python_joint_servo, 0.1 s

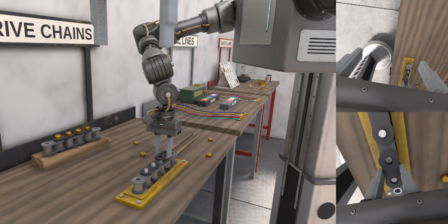R joints 75 6 -115 103 -67 -20 129, 385 -62 84, 0 0 -100, 84 -54 0, 31. L joints 140 44 -136 109 -71 30 -164, 481 380 448, -1 0 -100, 77 -64 0, 110. Torso joints 932. Base. Camera 470 760 440, -11 -96 -25, -99 11 3
right.servo_j([1.317, 0.107, -2.001, 1.794, -1.174, -0.346, 2.245])
right.gripper.move(0.031)
left.servo_j([2.438, 0.760, -2.380, 1.898, -1.247, 0.518, -2.869])
left.gripper.move(0.110)
torso.move(0.932)
base.move(0.000, 0.000, 0.000)

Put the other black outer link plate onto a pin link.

right.servo_j([1.307, 0.107, -2.005, 1.781, -1.167, -0.351, 2.232])
right.gripper.move(0.000)
